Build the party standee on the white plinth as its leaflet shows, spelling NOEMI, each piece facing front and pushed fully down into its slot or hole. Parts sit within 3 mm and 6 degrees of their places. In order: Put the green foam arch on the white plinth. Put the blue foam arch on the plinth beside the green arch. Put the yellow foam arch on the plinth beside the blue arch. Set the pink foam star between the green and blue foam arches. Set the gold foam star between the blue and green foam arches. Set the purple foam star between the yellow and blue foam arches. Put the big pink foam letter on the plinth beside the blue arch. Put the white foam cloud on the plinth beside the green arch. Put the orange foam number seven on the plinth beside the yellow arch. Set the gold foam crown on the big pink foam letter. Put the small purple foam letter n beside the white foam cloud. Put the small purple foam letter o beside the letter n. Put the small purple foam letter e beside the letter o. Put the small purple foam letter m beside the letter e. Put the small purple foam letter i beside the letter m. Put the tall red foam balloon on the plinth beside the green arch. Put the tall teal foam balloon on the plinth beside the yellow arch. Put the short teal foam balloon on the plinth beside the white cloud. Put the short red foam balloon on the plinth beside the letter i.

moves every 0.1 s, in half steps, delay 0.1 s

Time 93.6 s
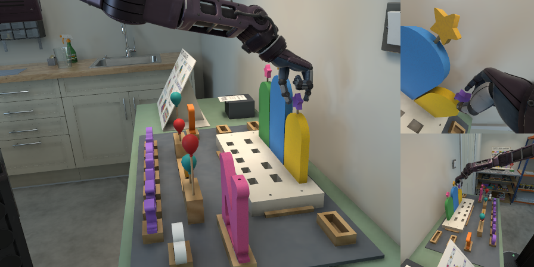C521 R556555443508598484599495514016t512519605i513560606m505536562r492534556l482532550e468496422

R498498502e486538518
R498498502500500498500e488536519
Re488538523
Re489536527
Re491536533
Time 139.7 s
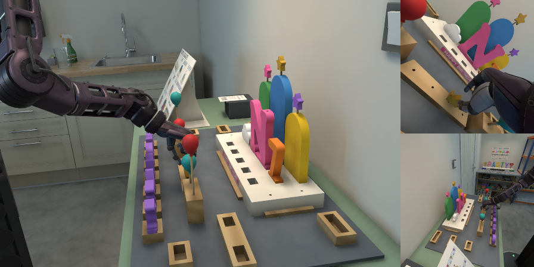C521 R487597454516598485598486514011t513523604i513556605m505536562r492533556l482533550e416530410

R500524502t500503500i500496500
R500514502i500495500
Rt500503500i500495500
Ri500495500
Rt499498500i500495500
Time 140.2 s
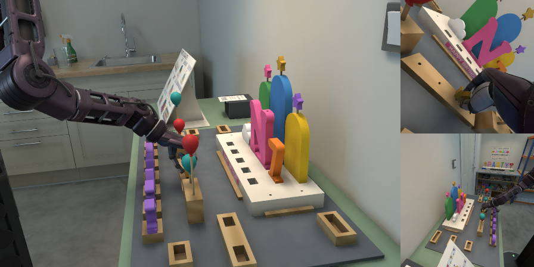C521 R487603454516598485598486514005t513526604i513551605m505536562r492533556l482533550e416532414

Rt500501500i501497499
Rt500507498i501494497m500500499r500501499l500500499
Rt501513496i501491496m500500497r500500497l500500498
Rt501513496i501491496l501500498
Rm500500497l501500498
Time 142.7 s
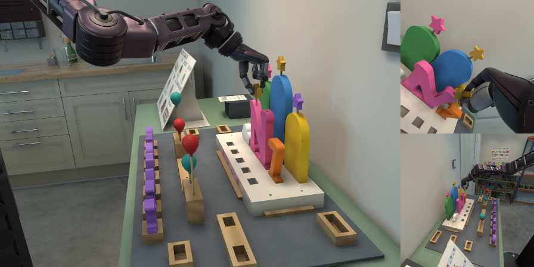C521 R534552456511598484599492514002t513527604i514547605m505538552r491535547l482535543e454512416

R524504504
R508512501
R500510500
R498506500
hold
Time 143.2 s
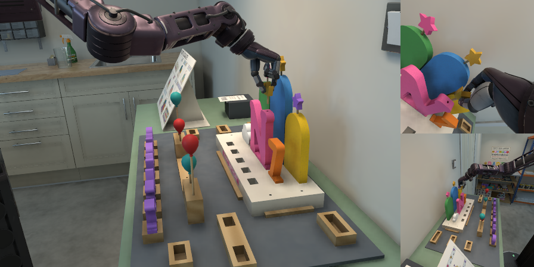C521 R541552456511598484599491514002t513527604i514547605m505538552r491535547l482535543e458512421

hold
hold
Ri501491497r500501500
hold
R496496500
hold
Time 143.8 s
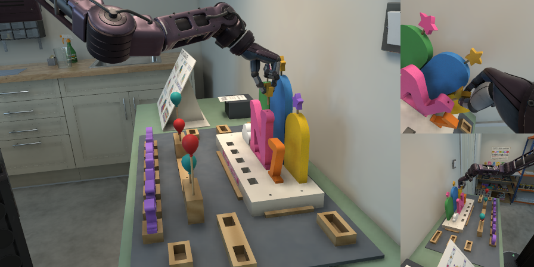C521 R542552456511598484599491514002t514528604i513548605m505538552r491536547l482535543e458512421

hold
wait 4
R496502502
R496506500
R496508500
R498508500
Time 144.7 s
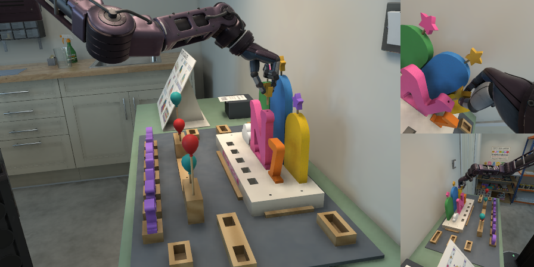C521 R541552456511598484599491514002t514528604i513548605m505538552r491536547l482535543e458512421

R498510500
R498510500
R498510500
R498510502
R498510502
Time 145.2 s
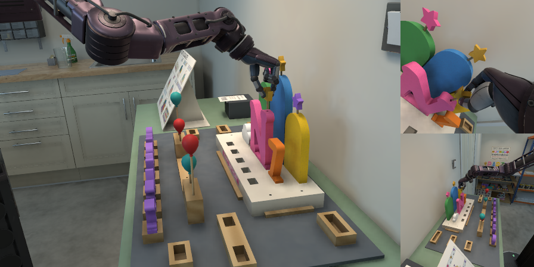C521 R541555456511598484599491514002t514528604i513548605m505538552r491536547l482535543e457513421

R498510502
R496510500
R496510500
R498510502
R498510502
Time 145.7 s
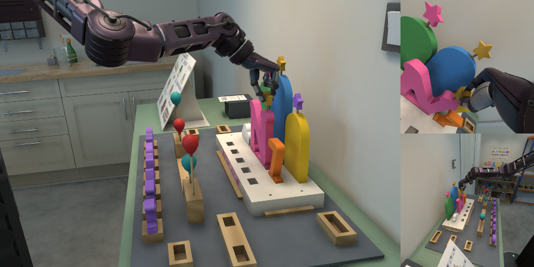C521 R541558456511598484599491514002t514528604i513548605m505538552r491536547l482535543e457514422

R498510502
R498510500
R498508500
R498508500
R496510502
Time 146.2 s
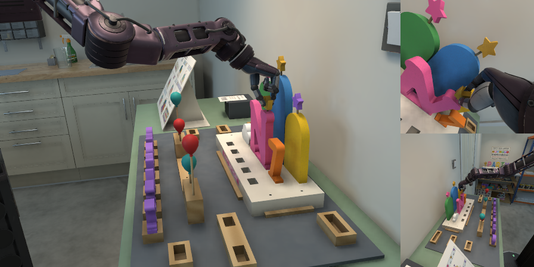C521 R541560456511598484599491514002t514528604i513548605m505538552r491536547l482535543e456515423

R496510502
R498508502
hold
hold
hold
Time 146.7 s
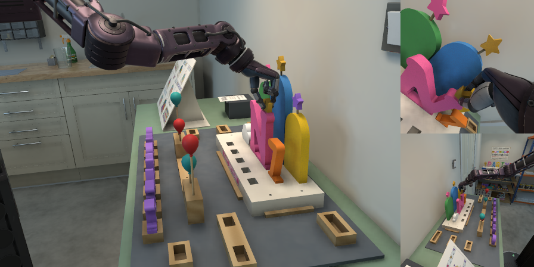C521 R541562456511598484599491514002t514528604i513548605m505538552r491536547l482535543e456515423

hold
R498500502t500505498i501495498
R498496502t500499500i500499500
Rt500498500i500502500
Rt500496500i499504500
Rt500496500i499505500
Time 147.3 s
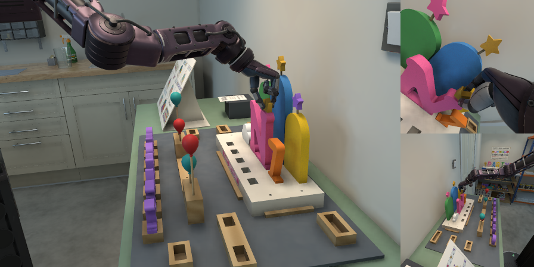C521 R541562456511598484599491514005t513526604i513549605m505538552r491536547l482535543e456515423

Ri499505500m500500501
Rt500499500i500504500m500500502r500500501l501498502
Rm500499506r500498505l500499504
R496490500t499492500i500509500m500498505r500499504
R492478501m500499506r500499505l500500502
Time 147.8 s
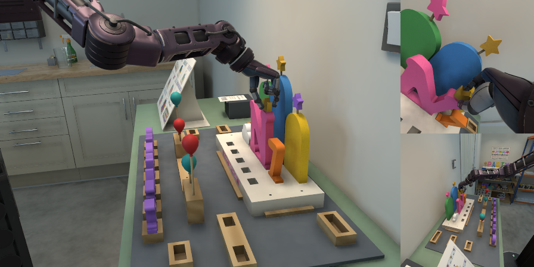C521 R541562456511598484599491514011t513523604i513556605m506537556r491535550l482533545e456515423

R484456500m500500504r500499504l500500503
R474432497m500501504
R461428494502498502500r500500502
R451444493504498502500r500500501l501500501e487470447
R439480492506500503500
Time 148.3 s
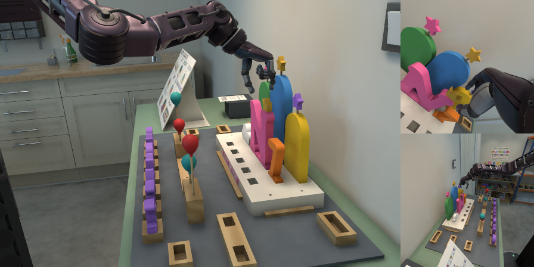C521 R536549455511598485599491515022t512515604i513564605m506537562r492534555l481533549e455512417

R427518491509500505500
R415548492515500507500l500500501
R407564497517498506500
R404566502521498508500
R402566506523500508500
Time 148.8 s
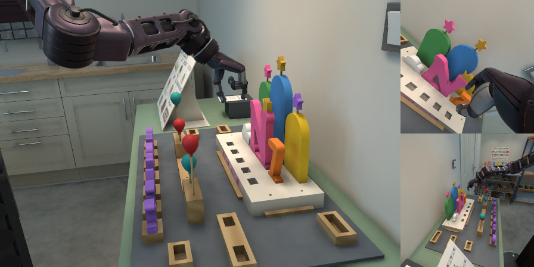C521 R517557454508600495599493514023t512515604i513564605m506537562r492534555l482533550e445511405

R399564510523500510500
R397562512523498508500
R397558514523498508500
R395558515521498508500
R395554513519500508500
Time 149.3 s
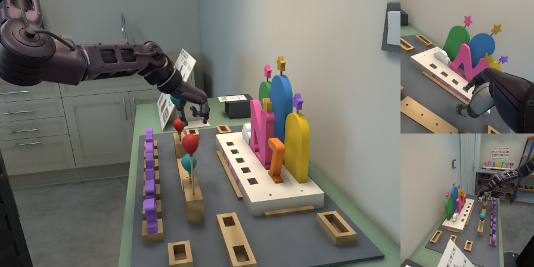C521 R493572456501599515599497514023t512515604i513564605m506537562r492534555l482533550e426516398

R393550513517500506500
R395544513513500505500
R399542510506498503500
R418540508
R446540505502500502500
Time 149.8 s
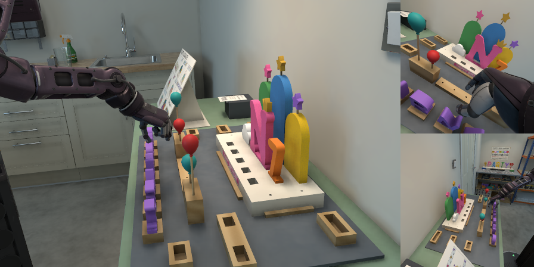C521 R468583459497597525599500515023t512515604i513564605m506537562r492534555l482533550e403520398

R474534505
R492524503500500500500
R500514504
hold
hold
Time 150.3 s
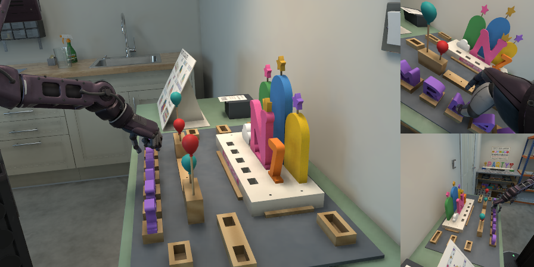C521 R463589459497597526599500515023t512515604i513564605m506537562r492534555l482533550e396522400

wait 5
R502500504
hold
hold
hold
R500514504t500504501i500495500
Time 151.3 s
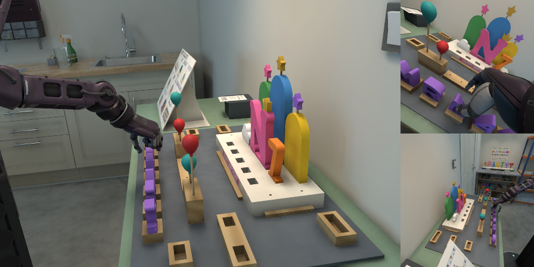C521 R463589459497597526599500515023t512515604i513564605m506537562r492534555l482533550e396523401

R501528506
R501538508t500504500i500495500
R501536506500502500500t500505500i500495500
R500524504t500505500i500495500
Rt500505500i500495500
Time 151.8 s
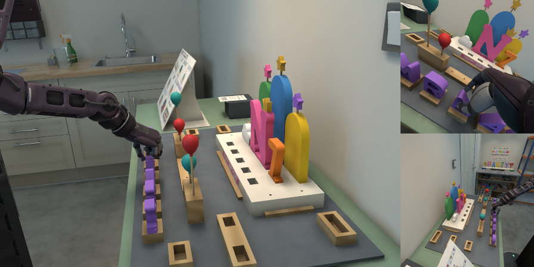C521 R463595460497597526599500514015t512520605i513558605m506537562r492534555l482533550e396525404

Rt500505500i500494500
Rt500505500i500494500
Rt500503499i500497499
Rt501507497i501493497m500500499r500500499l500500499
Rt501512496i502489496m500500497r500500497l501500498
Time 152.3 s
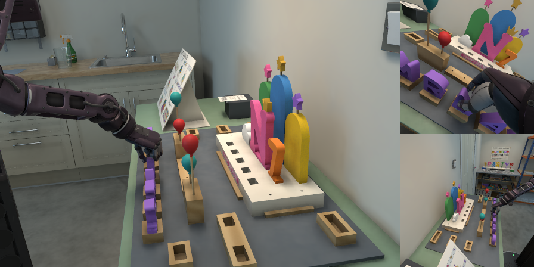C521 R463596460497597526599500514009t512524605i513553606m506537562r492534555l482533550e396526404

Rt501513496i502489496
Rt501512497m500500497l501500498
Rm500500497r500500498l500500498
Rr500500498
Rm500500497r500500498l500500498
hold
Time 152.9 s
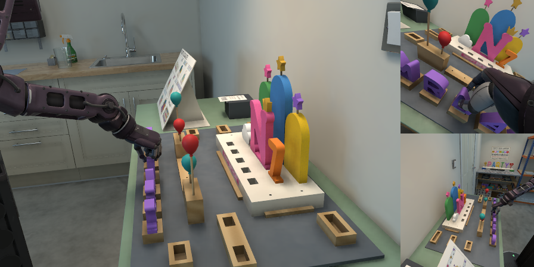C521 R463596460497597526599500514007t512525604i513552605m506537558r492534552l482533547e396526404

R500494502m500500498r500500498l500501498
R500482502m500500498r500500498
R500464502e510482477
R500444502m500500498r500501498l500501498e511474471
R509426509e517474470
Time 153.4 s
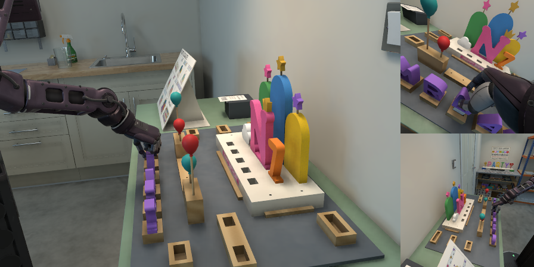C521 R463592460497597526599500514007t512525604i513552605m506537554r492534549l482534544e396525403

R524412520e530480479
R544414534
R565432550m500501499r500501500
R582458560
R595482563
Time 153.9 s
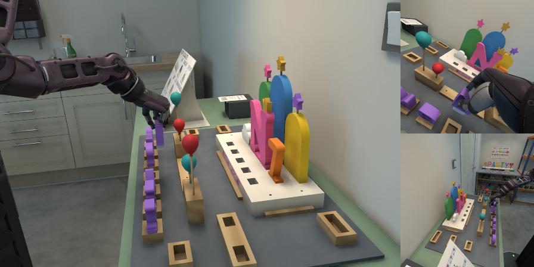C521 R472574467497597526599500514007t512525604i513552605m506538553r492535547l482535543e406522400

R599504562
R601518560
R596524559
R598528556
R597526561
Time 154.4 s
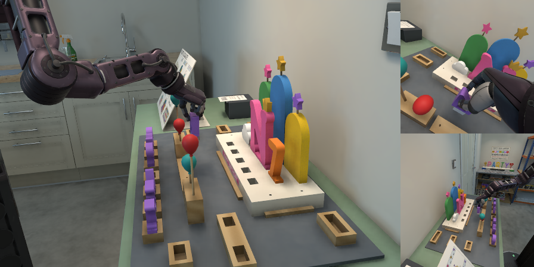C521 R496576481496597526599500514008t512525604i513552605m506538552r492535547l482535543e427530415

R595522565
R587518568502500498500
R575514565
R554516555
R530524535
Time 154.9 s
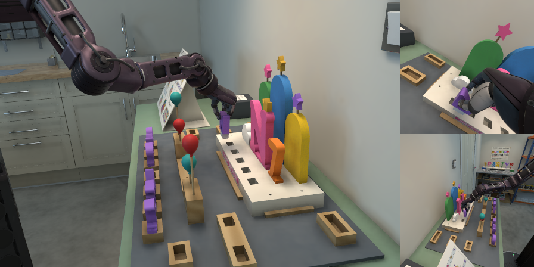C521 R517581496496596526599500514008t512525604i513552605m506538552r492535547l482535543e443531435

R512528517
R500522504
R498512500
R496506500
hold
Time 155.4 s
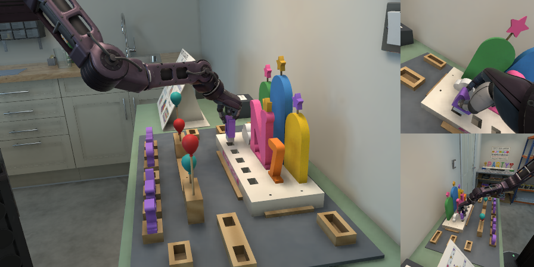C521 R520585499497596526599500514008t512525604i513552605m506538552r492535547l482535543e446531443

hold
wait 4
R496498498
Rt502512497r499501499
hold
hold
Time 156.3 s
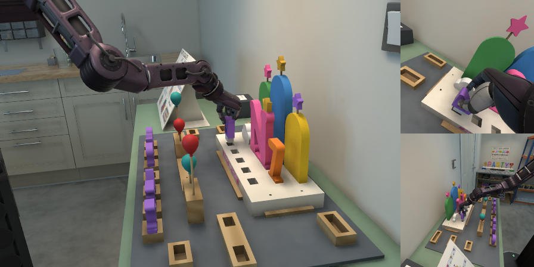C521 R520586499497596526599499514008t513525604i513552605m506538552r491536547l482535543e446532443

hold
R498500502500502496500
R496502502499504492500
R496506502
R496510502
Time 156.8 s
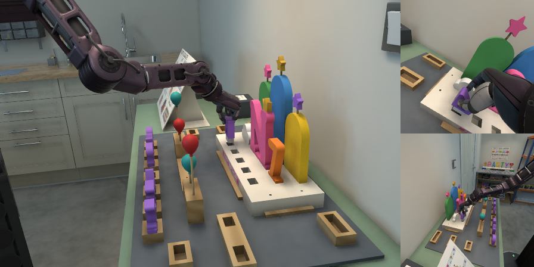C521 R520586499500597526599496513008t513525604i513552605m506538552r491536547l482535542e445532443

R498512500500502500500
R498512502
R498510500
R498510500
R498512500
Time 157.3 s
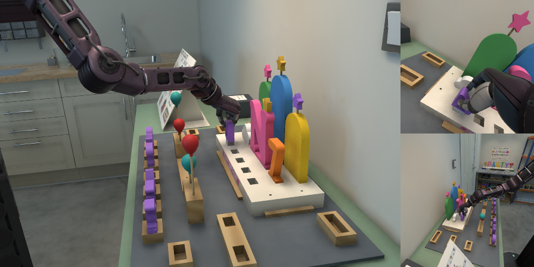C521 R520589499501596526599496512008t513525604i513552605m506538552r491536547l482535542e444533444

R498512502
R498512502
R498510502
R498510500
R498510500
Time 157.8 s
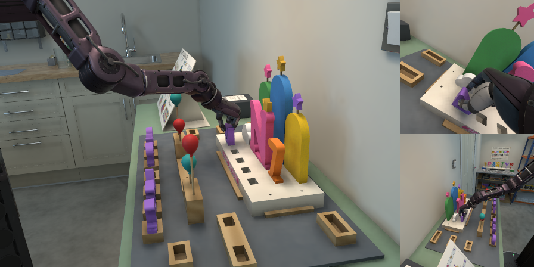C521 R520592499501597526599496512008t513525604i513552605m506538552r491536547l482535542e444533445

R498508500
hold
hold
Rt501511497i501490497
R498498500t500505499i500495499
R498494500t500499500i500501500
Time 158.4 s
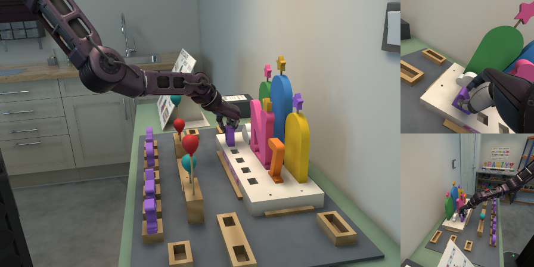C521 R520593499501596526599496512008t513525604i513552605m506538552r491536547l482535542e444533446

Rt500497500i500502500
Rt500496500i500504500
Rt500493500i500508500m500499503r500499502l500499502
Rm500498506r500499503l500499503
Rm500499507r500498506l501498505
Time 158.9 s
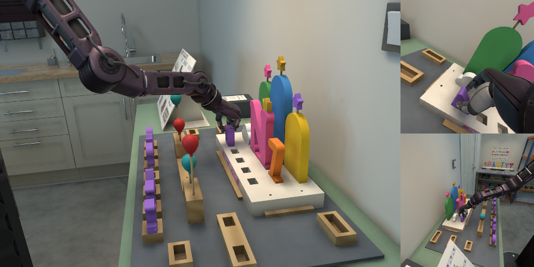C521 R520593499501597526599496512017t513519605i513559605m506537554r491535548l481535543e444533446

Rm499499506r500500504l500500503
R498490502t500498500i500502500m499500504r500500502l500500503
R498476502r500500502
R494452499e501496472
R485426495m500500501l501500501e500494458
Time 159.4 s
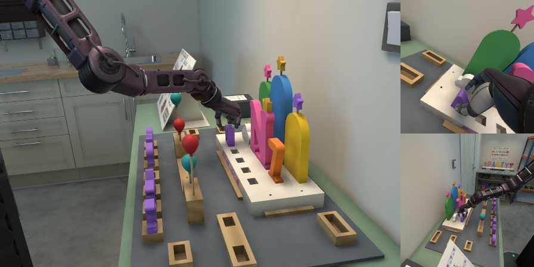C521 R520590499501597526599496512022t513515605i513563605m505536561r491534553l481534548e444533445

R469414489r500500502
R446422483
R421442478500498500500
R401466472l500499501
R388486469502498498500
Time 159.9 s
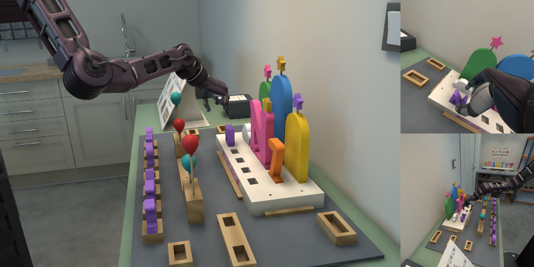C521 R511574496501597526599496512022t513515605i513564605m505536562r491534555l482534549e439533433

R381498472
R379502478
R378508482500498500500
R381514496500498498500e408502469
R385522514
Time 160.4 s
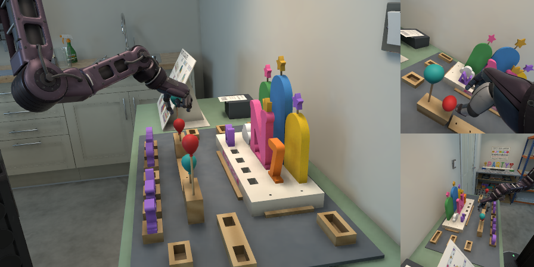C521 R480573489502596527599494513022t513515605i513564605m505536562r491534555l482533550e419535420

R398528542500498498500
R414536569
R434540587
R449542592e467526576
R464544578e495518555
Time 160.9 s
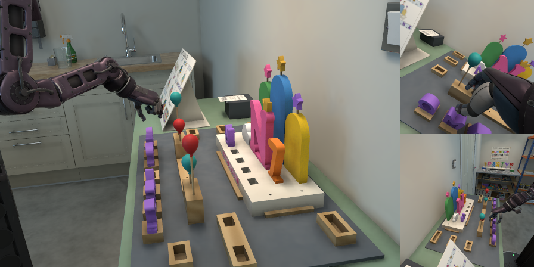C521 R460579500504596527599492514022t513515605i513564605m505536562r491534555l482533550e400540427

R479542550e509510529
R492534523
R497524508
R498514502
hold
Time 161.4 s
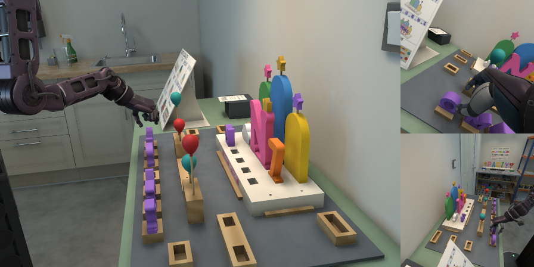C521 R455589511503596527599493514022t513515605i513564605m505536562r491534555l482533550e399542435

hold
hold
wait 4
R500502504
hold
hold
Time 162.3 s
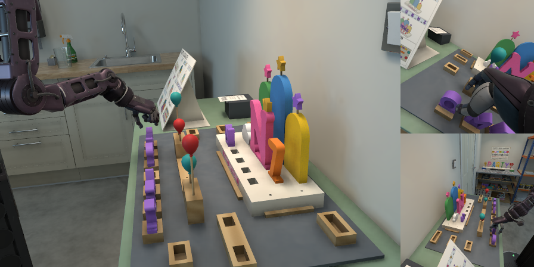C521 R455589511503596527599493514022t513515605i513564605m505536562r491534555l482533550e399542435

hold
R498506504t500505500i500495500
R499514506
R499526506t500505500i500495500e514500501
R499532506t500504500i500495500e524500496
R500530504t500504500i500495500
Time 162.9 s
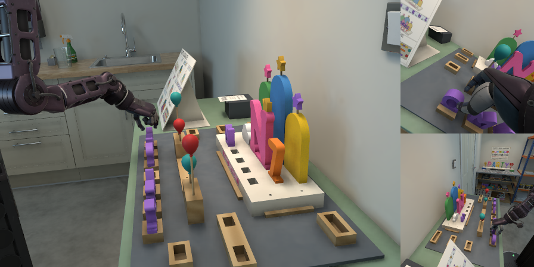C521 R455592511503596527599493514016t513519605i513559605m505536562r491534555l482533550e400542436

R500522502t500504500i500495500
R500512500t500505500i500495500
R498506502i500495500
R498502502t500501499i500498499
Rt500505498i501494498m500500499r500500499
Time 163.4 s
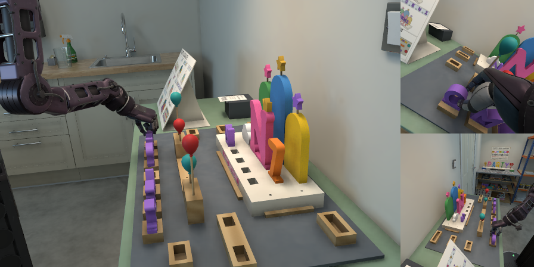C521 R455596511503596527599493514008t513524605i513554606m505536562r491534555l482533550e402542436

Rt500511497i501490497m500500498r500500497l501500498
Rt501513497i502489497m500500497
hold
Ri502489496m500500497r500500498l501500498
Rr500500498
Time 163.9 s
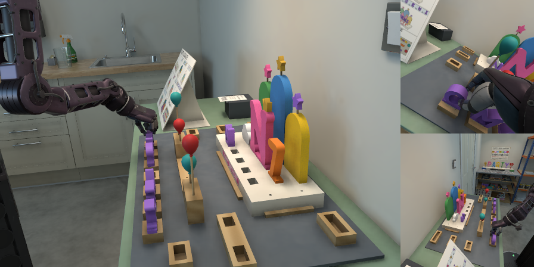C521 R455597511503596527599493514007t513525604i514552605m505536560r491534553l482533548e402543436

Rm500500497r500500498l500500498
hold
R500494502m500500497r500500498l500500498
R500482502
R500462502
R500440502m500501498r500501498l500501499
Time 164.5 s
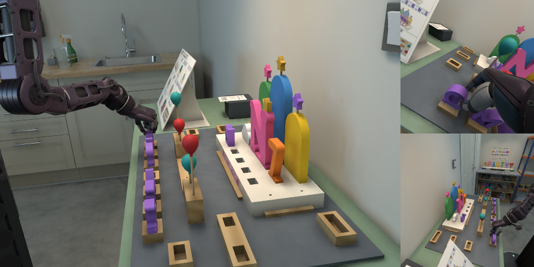C521 R455595511503596527599493514007t513525604i514552605m505536555r492534550l482533545e402542436

R503420494e512494479
R508406481
R514412462
R522430441r500501499l500501499
R530460421
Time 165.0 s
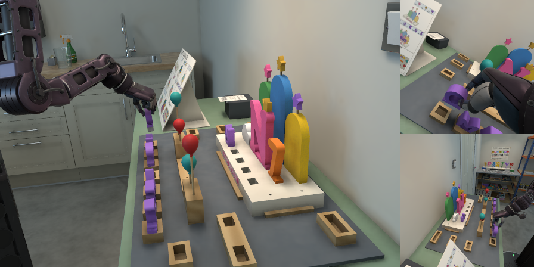C521 R457577508503596527599493514007t513525604i514552605m505537553r492535548l482534544e405541430

R539490406
R546510399e531446404
R552522400498500500500
R563526405
R576526416t502512496r500501500
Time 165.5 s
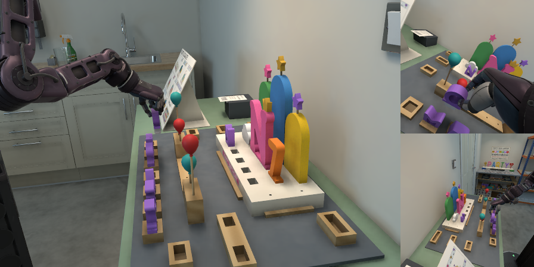C521 R465573488503596527599493514007t513525604i514552605m505537553r492536547l482535543e411530410

R590522437500500500500
R602520458
R612516479
R616512496
R618506510
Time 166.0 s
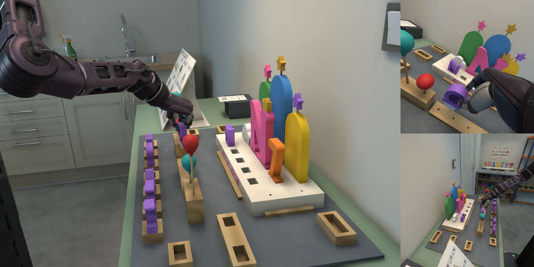C521 R489579471502596527599493515007t513525604i514552605m505537553r492536547l482535543e425522404

R617502522498500502500
R611500527
R601502530500500500500
R579510524
R550520517
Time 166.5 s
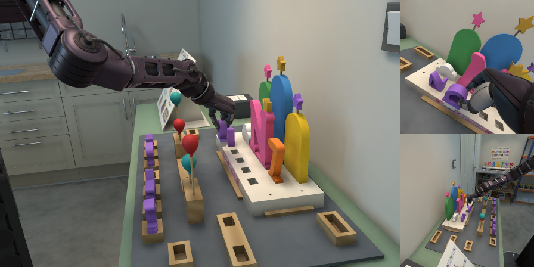C521 R514581475501596526599495515007t513525604i514552605m505537553r492536547l482535543e444522416

R521524510
R505522506
R498512502
hold
hold
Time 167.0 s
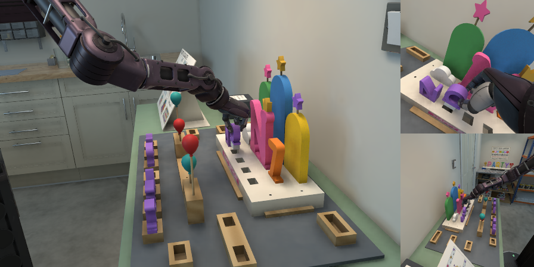C521 R523585478502596527599494515007t513525604i514552605m505537553r492536547l482535543e449523424

R498500500
hold
hold
hold
hold
R496498500
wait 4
